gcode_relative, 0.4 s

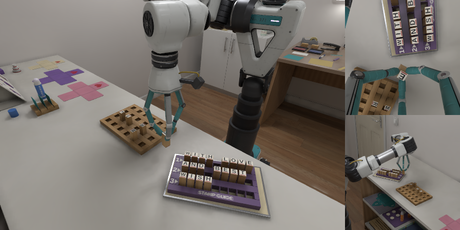R 614 -60 120, 0 0 -100, 98 -21 0, 17, tips 0 -14 199, 13 7 200, -14 7 200. Base. Camera 950 221 477, -66 -51 -56, -61 79 0

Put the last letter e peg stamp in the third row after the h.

G91 G1 X3.0 Y74.7 Z-0.4 A-0.2 B0.3 C-24.1 S1.8
